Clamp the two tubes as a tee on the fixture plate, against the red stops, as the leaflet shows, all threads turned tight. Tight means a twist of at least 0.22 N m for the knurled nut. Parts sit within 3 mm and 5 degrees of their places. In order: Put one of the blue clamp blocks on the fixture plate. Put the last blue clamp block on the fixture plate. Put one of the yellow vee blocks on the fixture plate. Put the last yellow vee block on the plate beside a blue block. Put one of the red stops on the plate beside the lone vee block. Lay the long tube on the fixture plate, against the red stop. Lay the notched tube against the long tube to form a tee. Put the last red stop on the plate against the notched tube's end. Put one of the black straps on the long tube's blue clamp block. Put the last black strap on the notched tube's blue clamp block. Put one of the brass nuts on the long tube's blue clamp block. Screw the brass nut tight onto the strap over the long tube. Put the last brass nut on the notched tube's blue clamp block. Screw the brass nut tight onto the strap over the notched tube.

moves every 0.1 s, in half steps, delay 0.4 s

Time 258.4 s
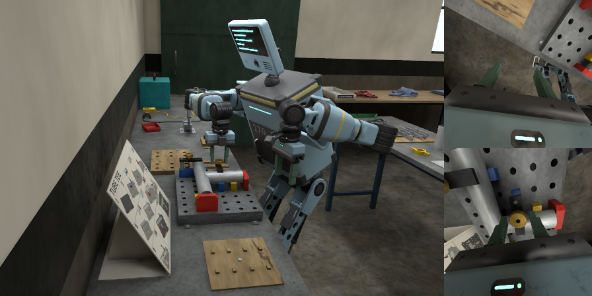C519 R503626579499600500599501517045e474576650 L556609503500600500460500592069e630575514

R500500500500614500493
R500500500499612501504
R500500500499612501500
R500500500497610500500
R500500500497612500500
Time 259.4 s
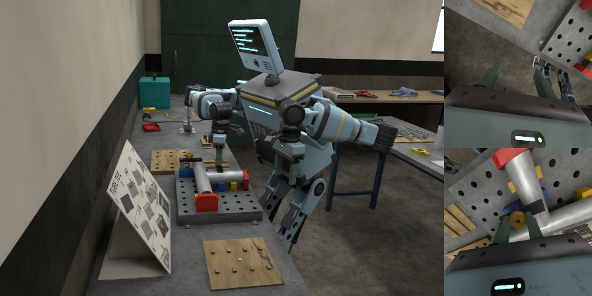C519 R503626579500600500470500405032e475572650 L556609503500600500460500592069e630575514

R499500499499614501500
R499500499499612501500e503484500
R499500499499612501500
R499500499500612503500
R499500499500612503500
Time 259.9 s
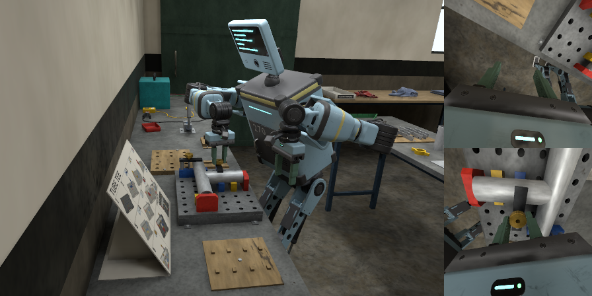C519 R503626579500600500403500477032e475569650 L556609503500600500460500592069e630575514

R499500499500612503500
R500500500500496500500
hold
hold
hold
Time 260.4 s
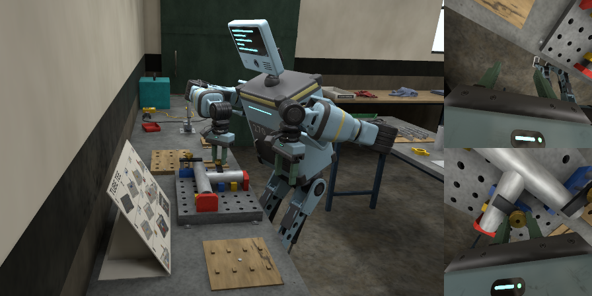C519 R503626579500600500431500572033e476566650 L556609503500600500460500592069e630575514

hold
hold
R500500500500516500490
R500500500500534500500
R500500500500544500500
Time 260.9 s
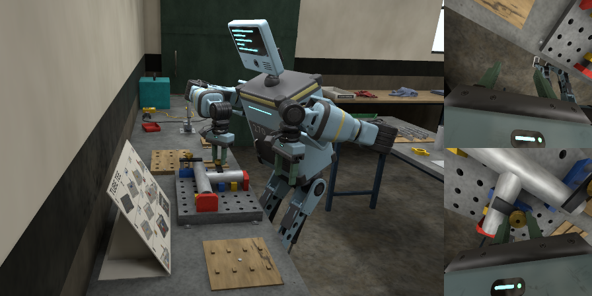C519 R503626579500600500423500563033e475567650 L556609503500600500460500592069e630575514

R500500500500542500500
R499500499500532500500
R499500499500522500500
R499500499500518500500
R500500500500494500500
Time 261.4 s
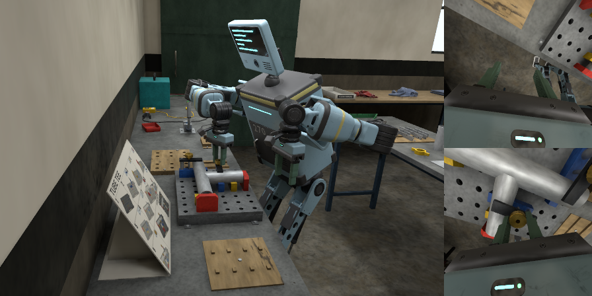C519 R503626579500600500439500579032e476566650 L556609503500600500460500592069e630575514

hold
hold
R501500501500498500500
hold
R501500501500510500500
